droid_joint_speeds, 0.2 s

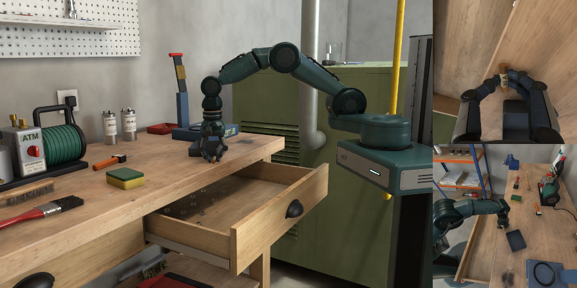R joints 68 -57 46 73 0 62 5, 512 -209 894, 0 0 -100, 96 -27 0, 9, tips 0 -13 122, 10 10 122, -10 10 123. Torso joints 641. Camera 700 931 1203, -17 -96 -22, -98 18 -2

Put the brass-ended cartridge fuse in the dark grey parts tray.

[0.00, 0.00, 0.00, 0.00, 0.00, 0.00, 0.00, 1.00, 0.000, 0.000, 0.000, 0.000, -0.006, -0.001, 0.000, 0.000, 0.000, 0.000]
